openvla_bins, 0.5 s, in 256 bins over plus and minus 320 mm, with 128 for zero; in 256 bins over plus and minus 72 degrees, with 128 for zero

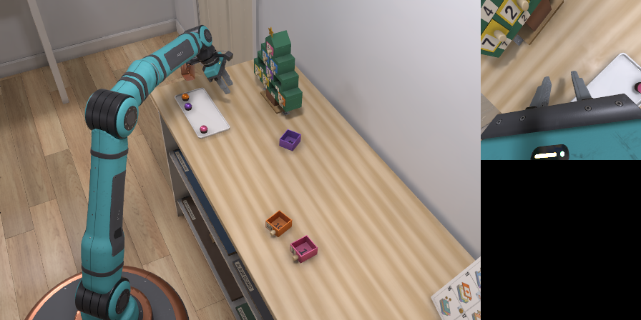R -46 -276 2014, 46 66 59, -18 72 -67, 40. Base. Camera 1322, -3 -70 -71

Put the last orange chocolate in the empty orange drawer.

80 128 137 153 163 202 92 128 128 128
